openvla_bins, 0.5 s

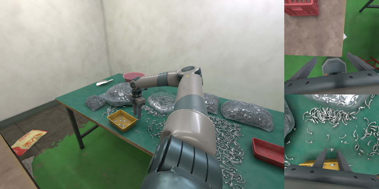R -36 155 915, 0 88 47, 59 38 -71, 42. L -508 216 290, 0 88 47, 39 -44 81, 128. Camera 609, 0 -88 -47

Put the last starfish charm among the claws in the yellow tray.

128 130 129 128 128 128 83 128 128 128 128 128 128 255
